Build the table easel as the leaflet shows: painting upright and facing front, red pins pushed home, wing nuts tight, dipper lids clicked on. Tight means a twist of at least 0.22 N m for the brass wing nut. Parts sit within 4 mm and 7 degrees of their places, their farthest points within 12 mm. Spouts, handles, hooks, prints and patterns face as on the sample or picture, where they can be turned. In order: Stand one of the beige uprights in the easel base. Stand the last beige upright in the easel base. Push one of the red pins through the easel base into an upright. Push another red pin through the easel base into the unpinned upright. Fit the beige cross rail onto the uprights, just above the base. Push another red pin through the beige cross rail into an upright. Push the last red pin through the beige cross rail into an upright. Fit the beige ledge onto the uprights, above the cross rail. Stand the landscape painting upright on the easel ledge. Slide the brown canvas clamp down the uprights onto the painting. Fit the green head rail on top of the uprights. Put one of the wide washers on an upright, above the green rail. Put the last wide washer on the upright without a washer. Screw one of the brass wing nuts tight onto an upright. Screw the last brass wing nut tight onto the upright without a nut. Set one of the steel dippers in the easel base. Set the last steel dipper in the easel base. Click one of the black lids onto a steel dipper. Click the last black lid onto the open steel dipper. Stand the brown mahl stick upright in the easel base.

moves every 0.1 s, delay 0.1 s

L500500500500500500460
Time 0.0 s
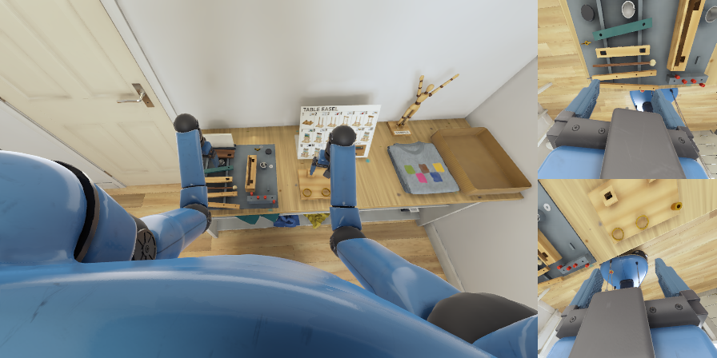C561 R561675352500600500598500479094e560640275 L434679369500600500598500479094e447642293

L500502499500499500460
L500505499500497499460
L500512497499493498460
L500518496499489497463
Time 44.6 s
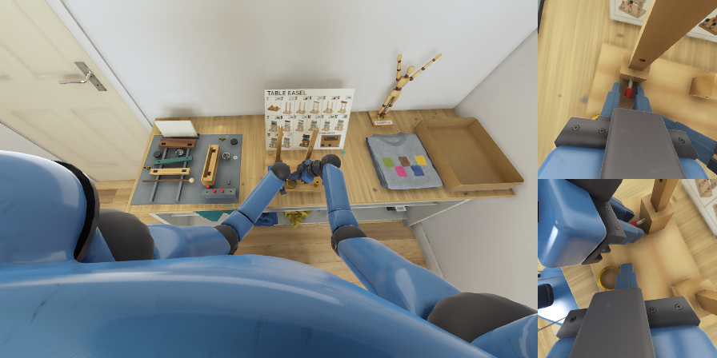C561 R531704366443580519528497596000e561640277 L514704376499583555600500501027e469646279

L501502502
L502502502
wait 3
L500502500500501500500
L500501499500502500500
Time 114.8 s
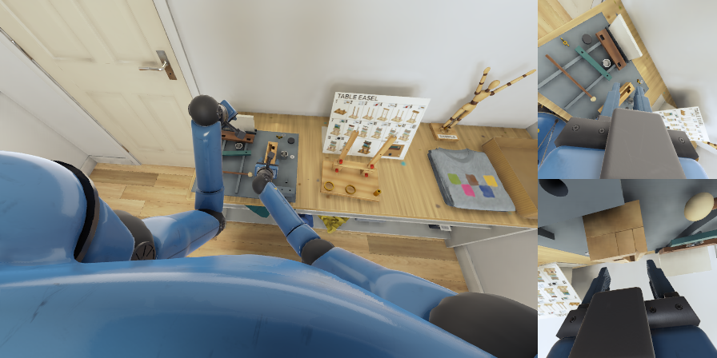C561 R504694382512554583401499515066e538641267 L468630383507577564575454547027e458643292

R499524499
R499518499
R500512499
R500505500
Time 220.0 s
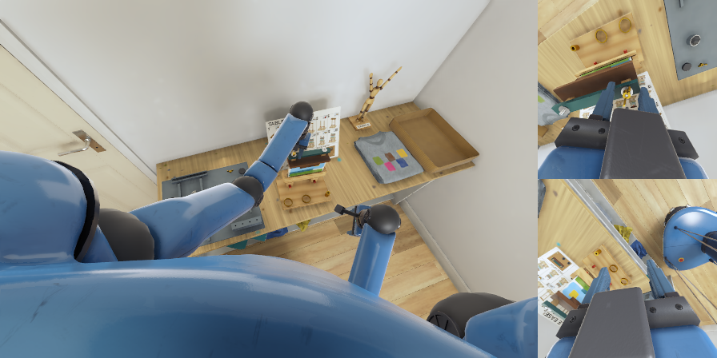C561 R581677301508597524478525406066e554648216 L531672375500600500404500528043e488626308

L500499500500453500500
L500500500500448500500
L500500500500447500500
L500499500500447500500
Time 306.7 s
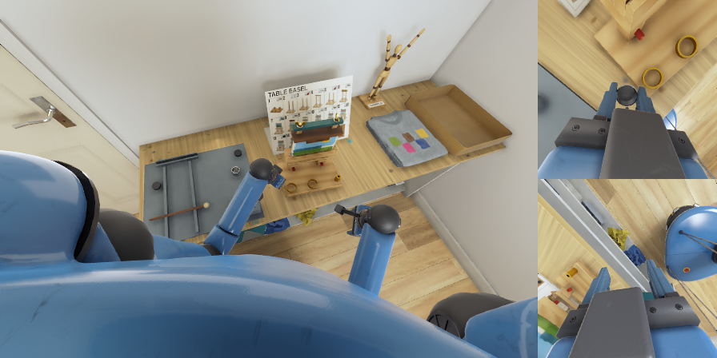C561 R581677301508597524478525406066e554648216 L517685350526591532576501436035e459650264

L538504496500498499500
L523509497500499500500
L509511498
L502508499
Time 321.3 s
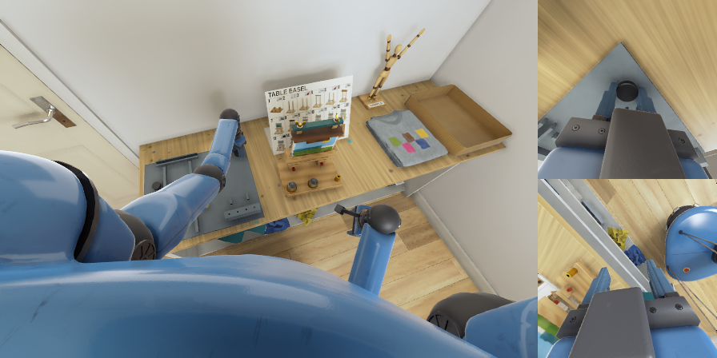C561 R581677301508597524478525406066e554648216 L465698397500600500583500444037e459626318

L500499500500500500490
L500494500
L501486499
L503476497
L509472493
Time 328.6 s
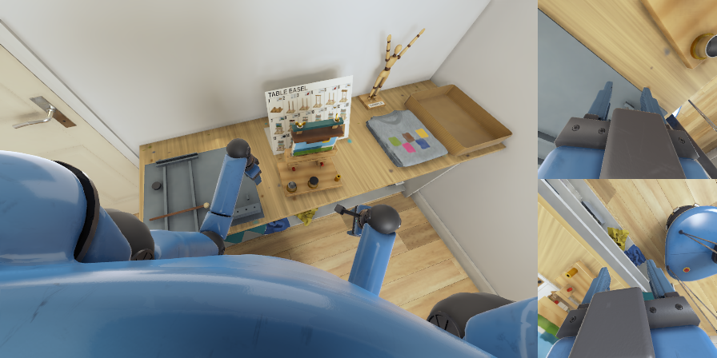C561 R581677301508597524478525406066e554648216 L484686354515599508572495431052e459649274

L448505508501501499500
L448504506501502500500
L447504504501502500500
L446504501501502501500
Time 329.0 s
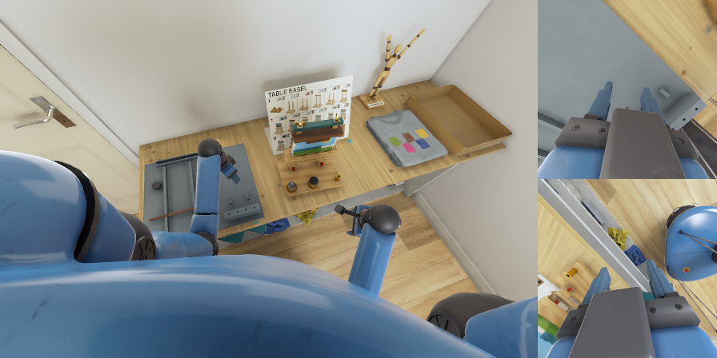C561 R581677301508597524478525406066e554648216 L461688356518598509570494429052e454649273

L446503498
L447502497500502502500
L447501496500502502500
L446501495500502502500
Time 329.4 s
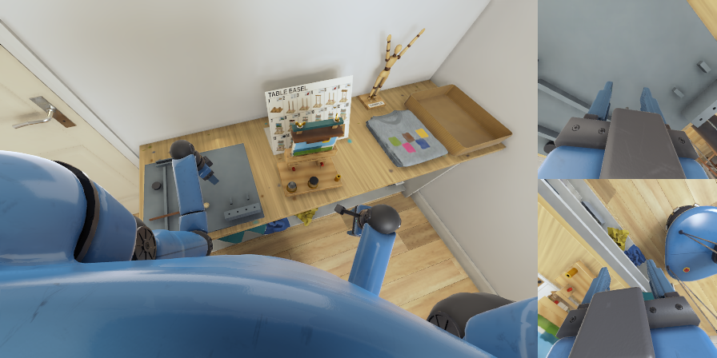C561 R581677301508597524478525406066e554648216 L440689356517598510568495427052e449648274

L446500496500503502500
L446499497500503502500
L446498497501503501500
L447497498501503501500
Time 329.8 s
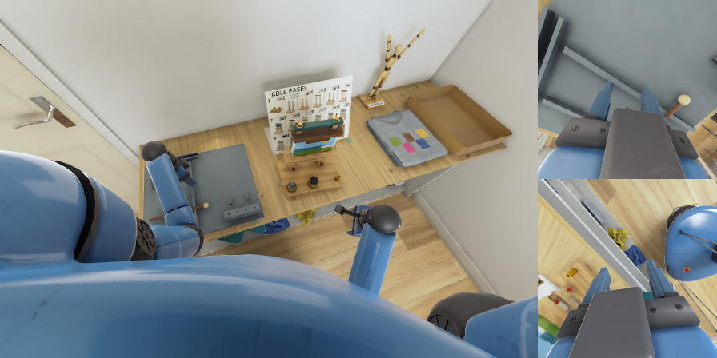C561 R581677301508597524478525406066e554648216 L416689354516598509565497424052e443647278

L447496498501503501500
L447496497501503501500
L448497497501503500500
L451501496502502500500
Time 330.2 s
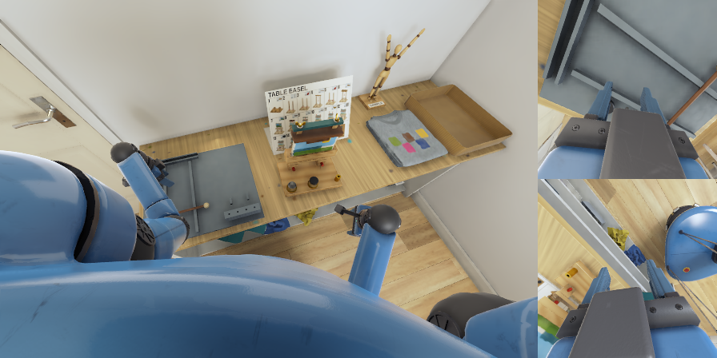C561 R581677301508597524478525406066e554648216 L390688352516598510561498421052e432643284

L458506496502502500500
L474511496
L489512498
L497507499
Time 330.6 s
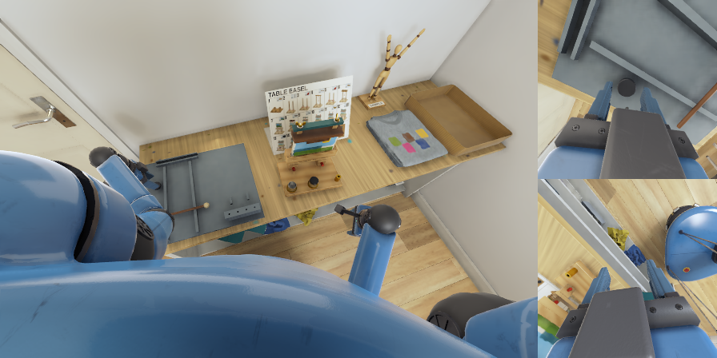C561 R581677301508597524478525406066e554648216 L375691351518598512559499419052e422639288

hold
hold
hold
L501506499
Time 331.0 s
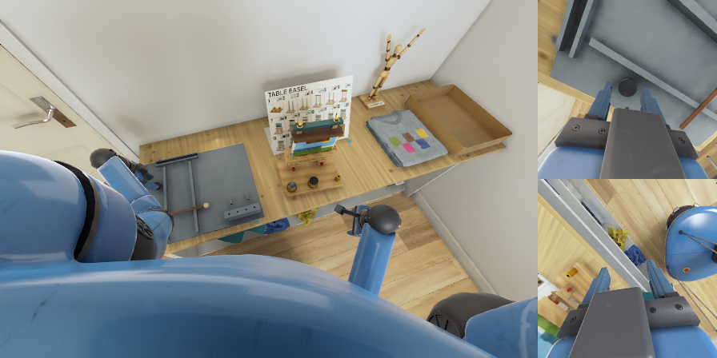C561 R581677301508597524478525406066e554648216 L374692350517598512559500419052e421638288

L502511499501500500500
L501512499
L500511499
L500507500
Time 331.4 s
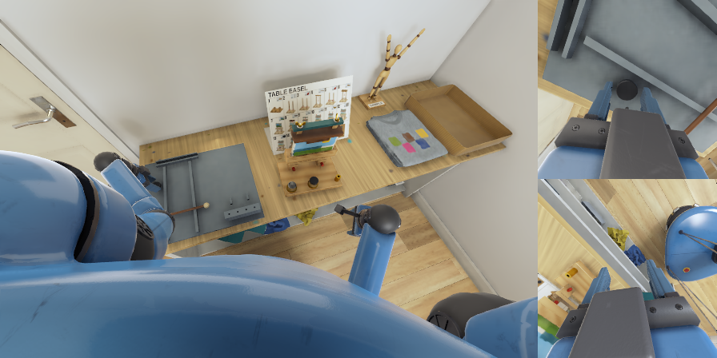C561 R581677301508597524478525406066e554648216 L375697350517598513559500419052e422639287

L500503500
hold
L500500500
L500500500500500501460
L500500500500500500460
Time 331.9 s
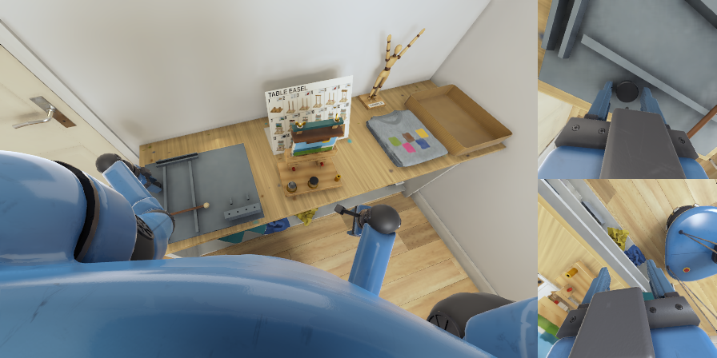C561 R581677301508597524478525406066e554648216 L375698350517598513559500419052e422639287

L500499500500500500460
L500499500500500500460
L501500500500500500490
L500500500500500500490
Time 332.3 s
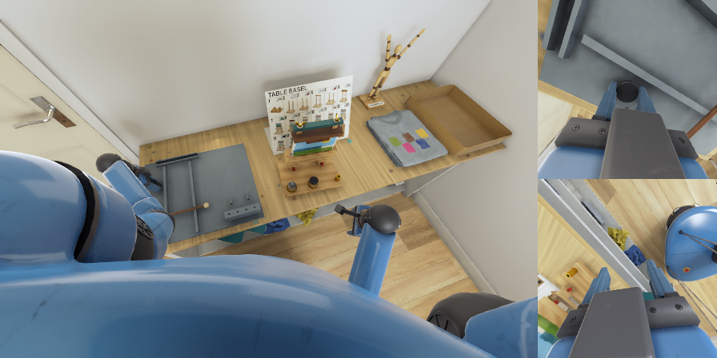C561 R581677301508597524478525406066e554648216 L375698350517598513559500419037e422639287

L500499500500500500490
L500493500
L501487500
L504478502
L510472505499500500500
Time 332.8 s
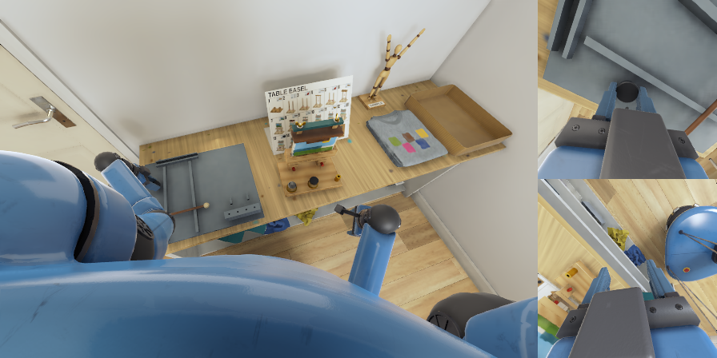C561 R581677301508597524478525406066e554648216 L375696350517598513559500419037e423639287

L525478512498499500500
L539488518497498500500
L546496519496497500500
L549501518496497500500
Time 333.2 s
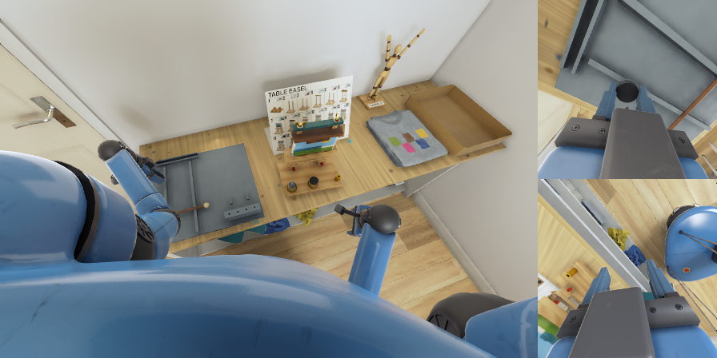C561 R581677301508597524478525406066e554648217 L385687355516598510560499420037e427640289

L549503517497498500500
L549503515498498500500
L550502513498497500500
L550501513498497501500
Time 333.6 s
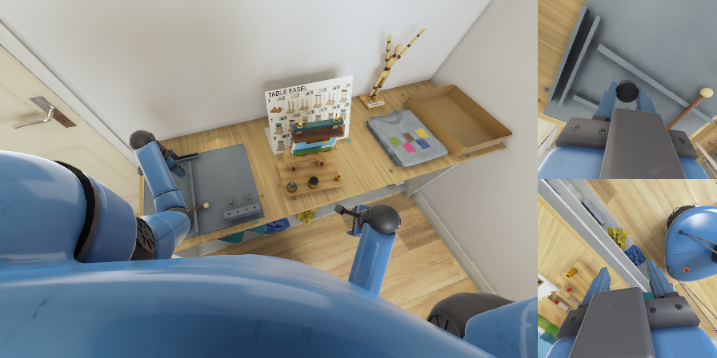C561 R581677301508597524478525406066e554648216 L404687362515599506563495422037e436642290

L551501511498498501500
L551500508499498501500
L551500506499498501500
L552500504499498501500
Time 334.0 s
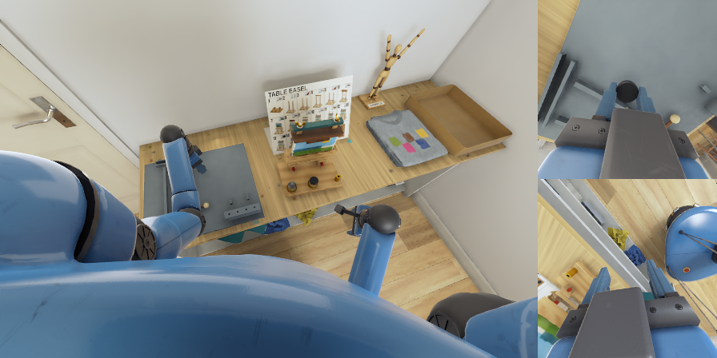C561 R581677301508597524478525406066e554648216 L429688367512599504566494426037e444643290

L552500502500497501500
L552500500
L551499498500498500500
L551499495500497501500
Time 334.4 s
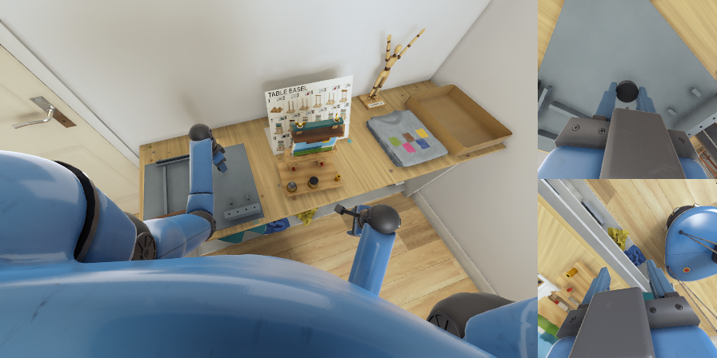C561 R581677301508597524478525406066e554648216 L452688369510599503569495428037e452645288

L551500492
L551499490501498500500
L551498488501497500500
L550497487501497500500
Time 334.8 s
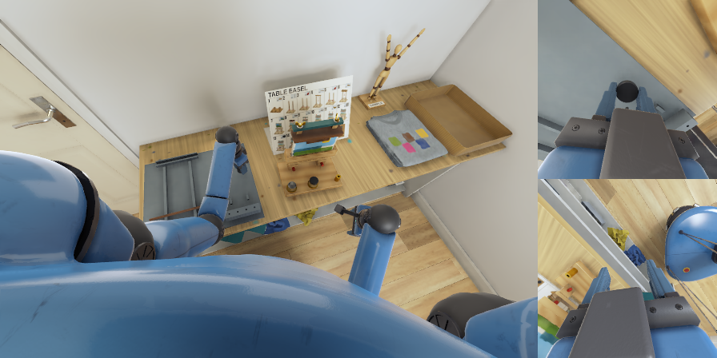C561 R581677301508597524478525406066e554648216 L475688366508600504572497431037e458645286

L549496486502498500500
L549494485502498499500
L549493484503498499500
L549491484504498498500
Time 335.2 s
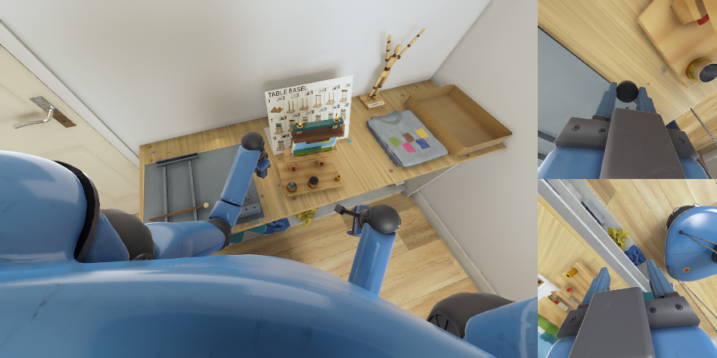C561 R581677301508597524478525406066e554648216 L497686359508599507575499434037e464646283

L548490482503497498500
L547490482503497497500
L543496483504498497500
L536503484503499497500
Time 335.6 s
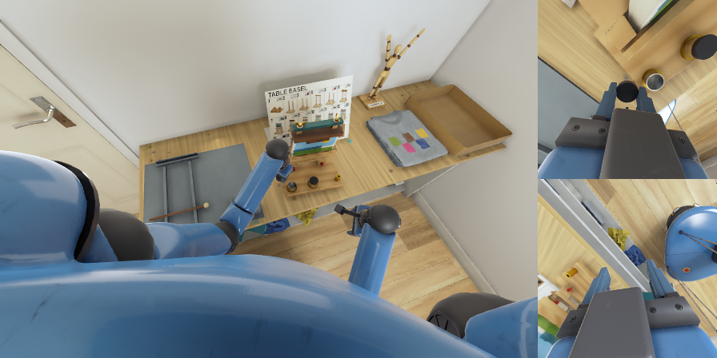C561 R581677301508597524478525406066e554648216 L519682352510599513577501437037e470646280

L522509489502499498500
L510511495
L503508498500500499500
hold
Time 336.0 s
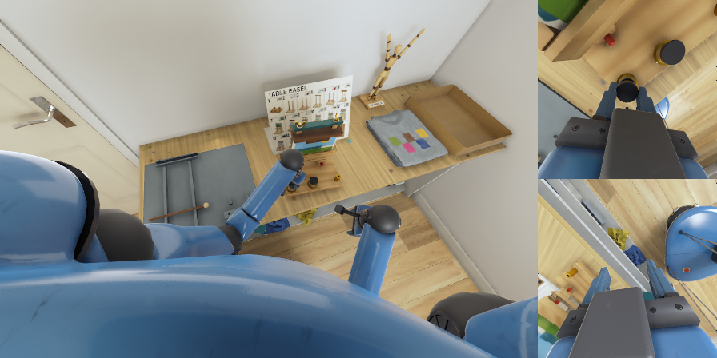C561 R581677301508597524478525406066e553648216 L529685347512598517579501438037e472646278

hold
hold
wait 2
L499502501
L499506502
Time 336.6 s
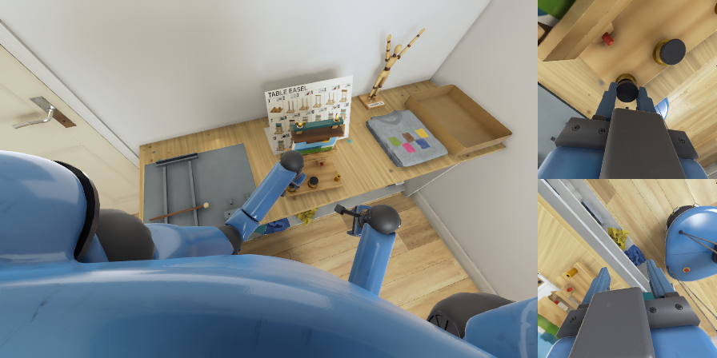C561 R581677301508597524478525406066e554648216 L530686347513598517578501438037e472646278

L499509501
L499511500
L500512500
L500515500
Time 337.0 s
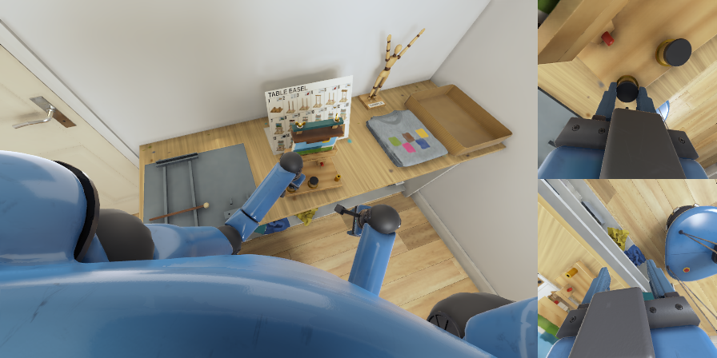C561 R581677301508597524478525406066e554648216 L529689347513598517578500438037e471646277

L499516500499500500500
hold
hold
L499510500
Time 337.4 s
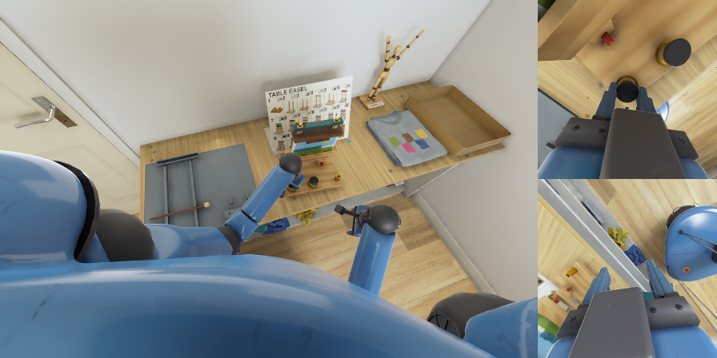C561 R581677302508597524478525406066e554649217 L530689348514597518578500438037e471646278

L499505500
L500499500
L500495500
L500494500
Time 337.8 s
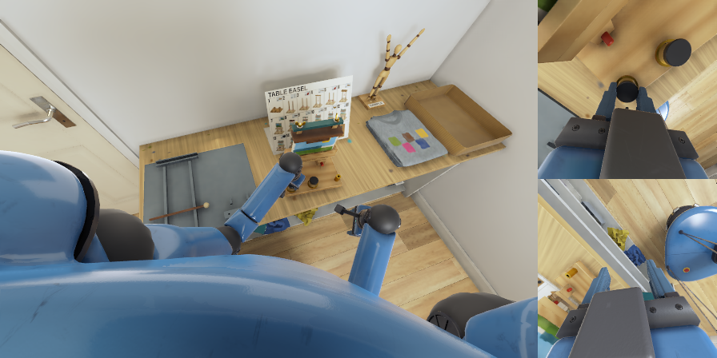C561 R581677301508597524478525406066e553648216 L529689347513598517578500438037e471646277

hold
hold
hold
L500503500
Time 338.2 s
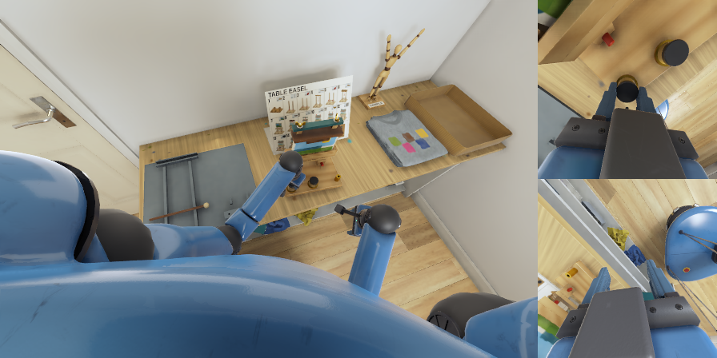C561 R581677301508597524478525406066e554649217 L529687347513598517578500438037e472646278

L500505500500500500515
L500503500
hold
hold
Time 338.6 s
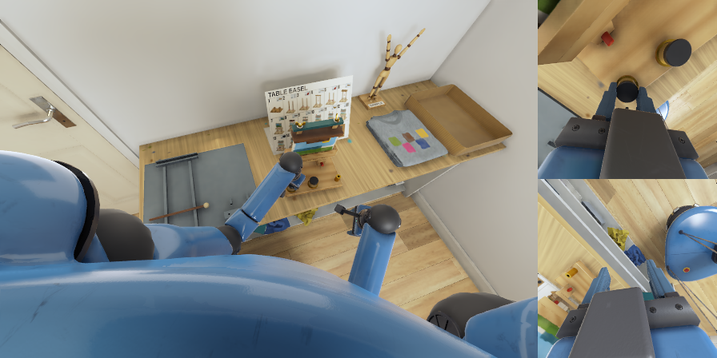C561 R581677301508597524478525406066e554648216 L529689347513598517578500438037e471646277

L500499500
L500494500
L499487500
L493478500500500502500
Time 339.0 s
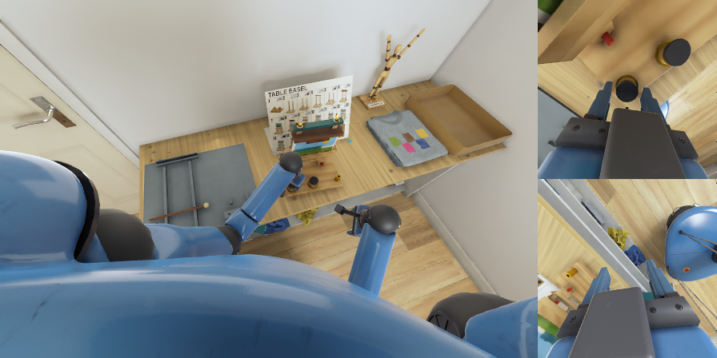C561 R581677301508597524478525406066e554648216 L529688347513598517578500438052e471646277

L484474500500502504500
L468486500500504506500
L454503499499506509474
L448512498499507511500
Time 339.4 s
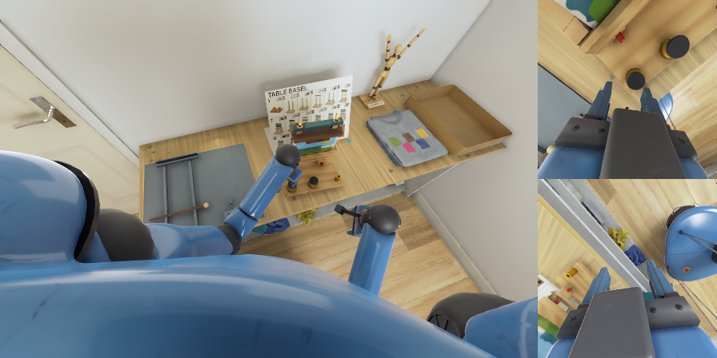C561 R581677301508597524478525406066e553648216 L522679347508598517576504436052e470646278

L447515498499507512500
L447514498499507512500
L447512497499507512500
L447509497499506512500
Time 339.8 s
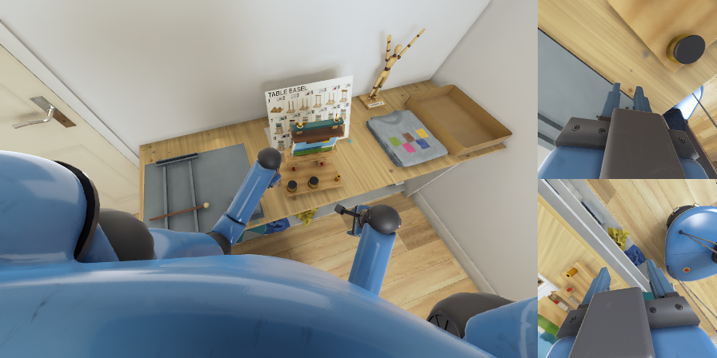C561 R581677301508597524478525406066e554648216 L502684347495599515569514429026e463649272

L446507497498506512500
L445505496497507512500
L445503495497507513500
L446501495496506513500
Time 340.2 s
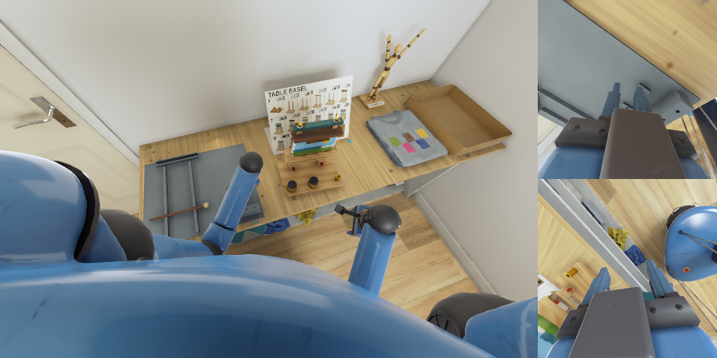C561 R581677301508597524478525406066e554648216 L475688345478597513556523421026e458650266

L446499494495506513500
L446496491494506513500
L446495488493505513500
L447495485491505513500
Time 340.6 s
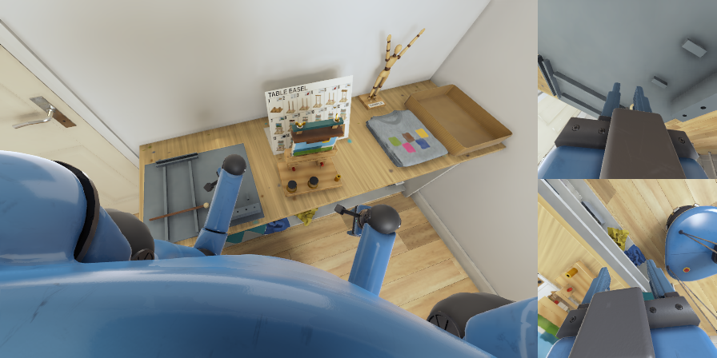C561 R581677301508597524478525406066e554648216 L451688342461592509543527414026e455650261

L449494482490504513500
L450493478489503512500
L452494474488503512500
L455495471486503512500
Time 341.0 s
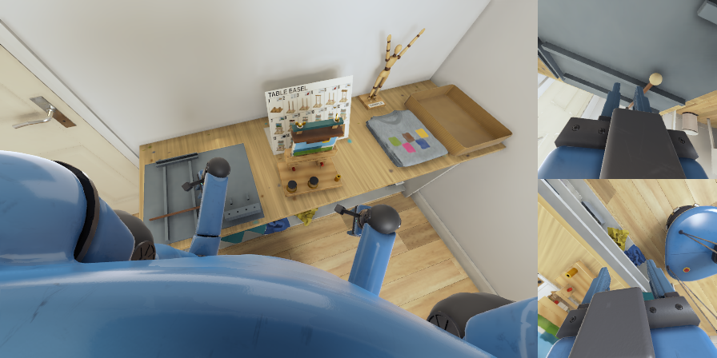C561 R581677301508597524478525406066e554648216 L431686335447585500534521409026e454650256

L458496470486502511500
L465503471487501510500
L473510475488501508500
L485513484493500505500
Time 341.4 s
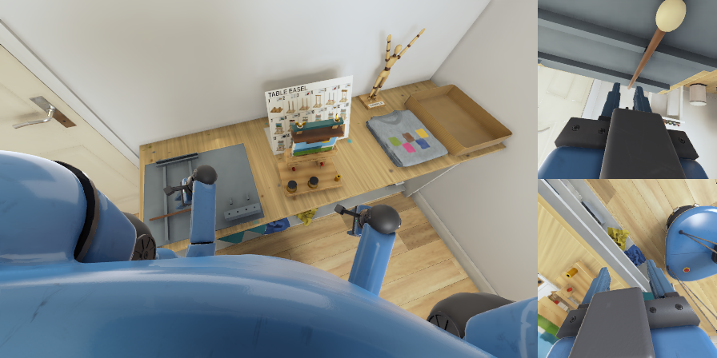C561 R581677301508597524478525406066e554648216 L410685321433573484528505404026e454650251

L494512494497500502500
L499508498499500501500
hold
L500500500
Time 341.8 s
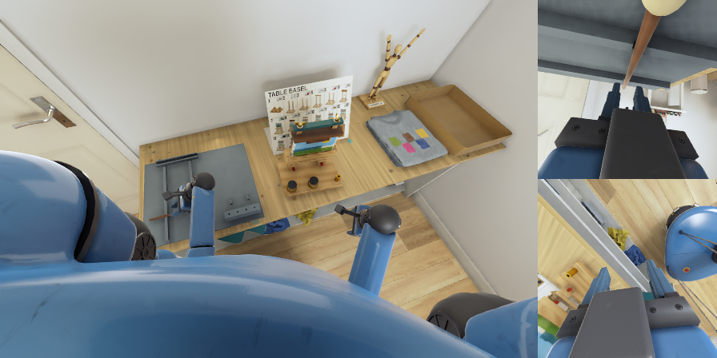C561 R581677301508597524478525406066e554648216 L406689317430569479528500404026e455650249

hold
L500500500
L500503501
L500507501
L500511501500501499500
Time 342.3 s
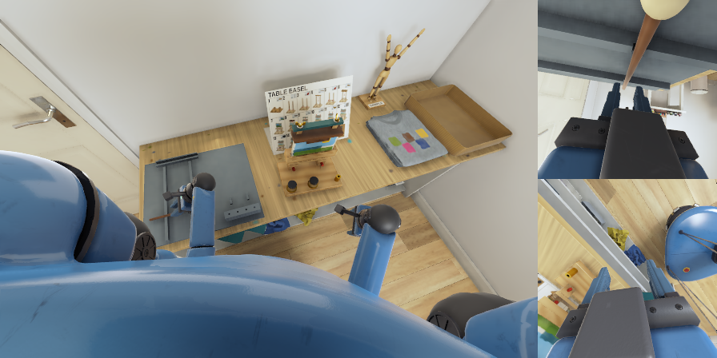C561 R581677301508597524478525406066e554648216 L406690317430568480528500404026e455650249

L501513501
L501512500
L500509500
L500505500
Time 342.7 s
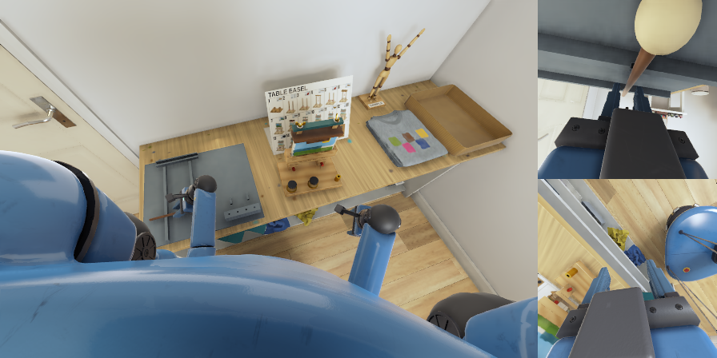C561 R581677301508597524478525406066e554648216 L406695317430569480527500404026e455650249

L500502501
hold
L500500500
L500500499501500500474
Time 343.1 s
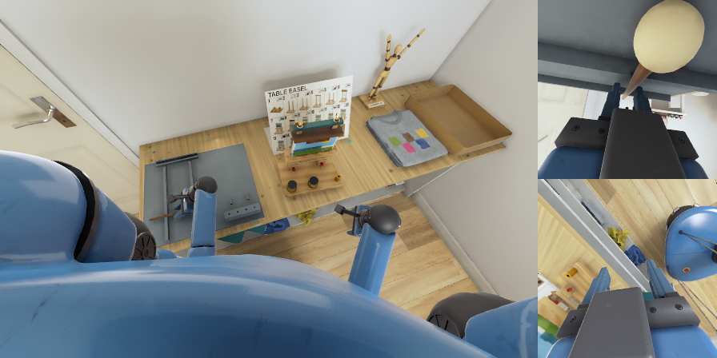C561 R581677301508597524478525406066e554648216 L406697317430569480527500404026e454650250

hold
hold
hold
hold
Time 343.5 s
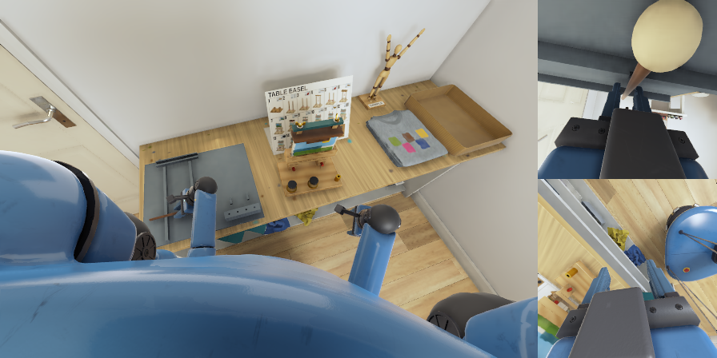C561 R581677301508597524478525406066e554648216 L406697317430569481527501404018e455650249

hold
L500499500
L500493500
L501485501
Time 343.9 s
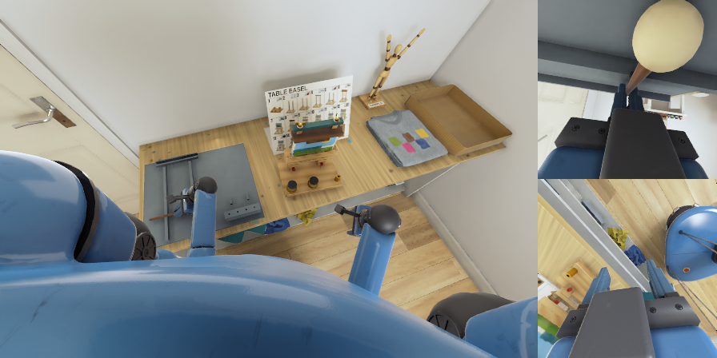C561 R581677301508597524478525406066e554648216 L406697317430569481527500404008e455650249

L504476504501500499500
L509470510503501498500
L522473522508502496500
L534481533512504494500
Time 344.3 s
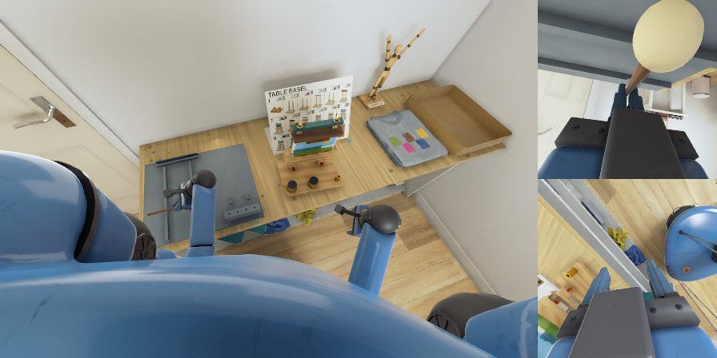C561 R581677301508597524478525406066e554648216 L409686321432571484526504403008e454650250

L542489536513505493500
L546494535513505491500
L549497533513505489500
L551498530513505488500
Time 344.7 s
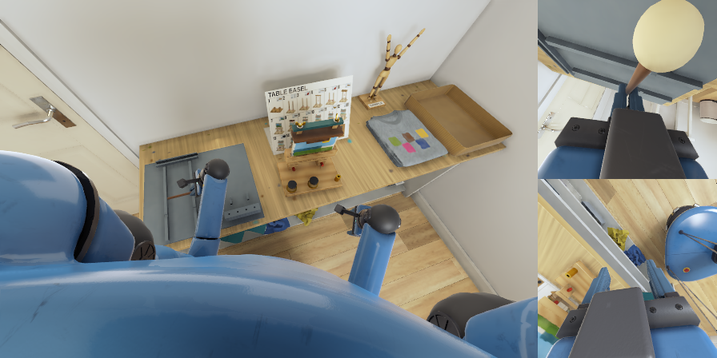C561 R581677301508597524478525406066e554648216 L425681334439579501521518404008e454650255

L553498526512506488500
L555498523511506487500
L556498520510505486500
L557496517510505485500
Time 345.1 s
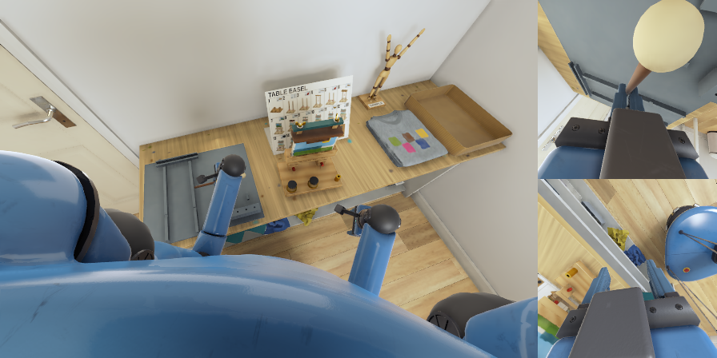C561 R581677301508597524478525406066e554648216 L451680347456587523518533407008e455650259

L558494512510505484500
L559492508509504483500
L557488504508503483500
L554484502508503482500
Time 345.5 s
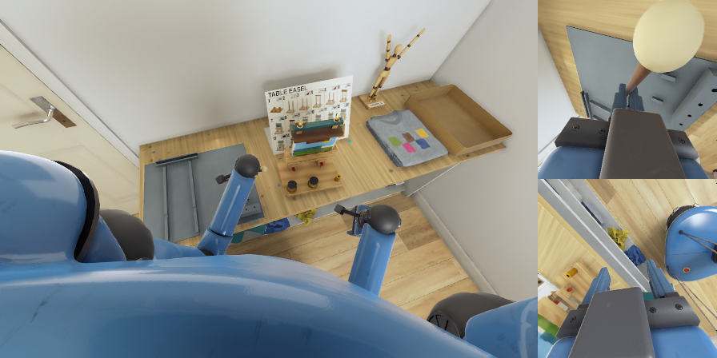C561 R581677301508597524478525406066e554648216 L473678351476590536520541411008e456650261

L550481499508503481500
L548478498507502481500
L548476498506501481500
L549476500505500481500
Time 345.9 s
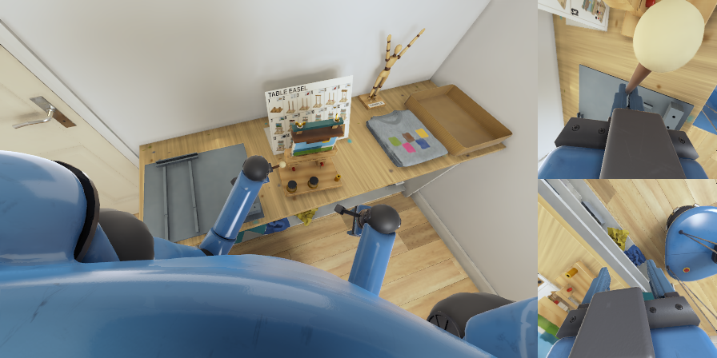C561 R581677301508597524478525406066e554648216 L496669351502588547528544415008e457650261

L552479502503501482500
L555481505501501482500
L556485507499501483500
L557490509498502485500
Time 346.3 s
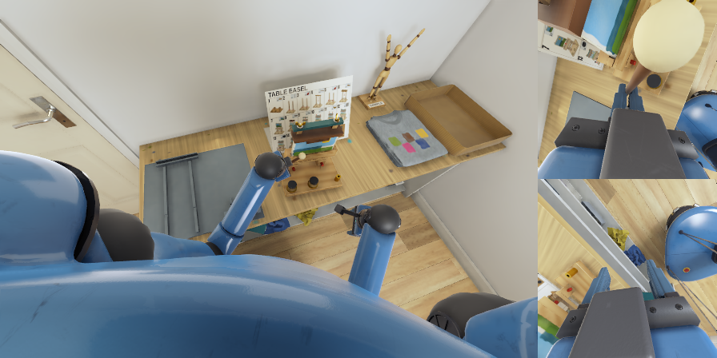C561 R581677301508597524478525406066e554648216 L522659352528581551540538417008e461650266

L557493509497502487500
L556494509495502488500
L556495508494502489500
L556496507494501489500
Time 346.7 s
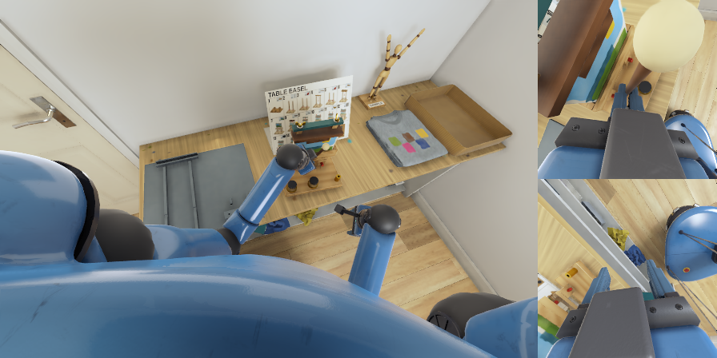C561 R581677301508597524478525406066e554648216 L547656356545577545544525414008e471647276

L557497505493501490500
L556498503492501491500
L552501501492501492500
L545506500493501493500
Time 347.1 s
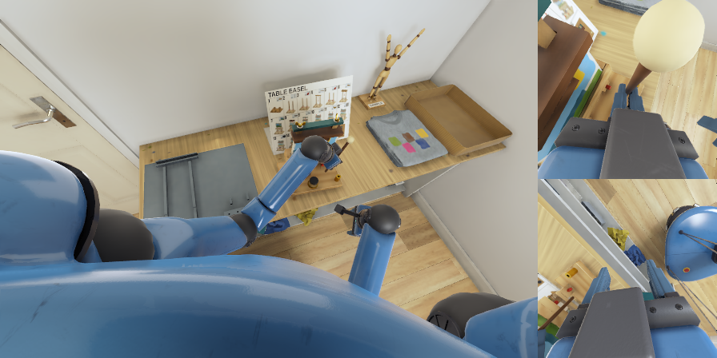C561 R581677301508597524478525406066e554648216 L572655358556575536545508411008e483641285

L530510500495501495500
L514511500
L504508500499500499500
hold
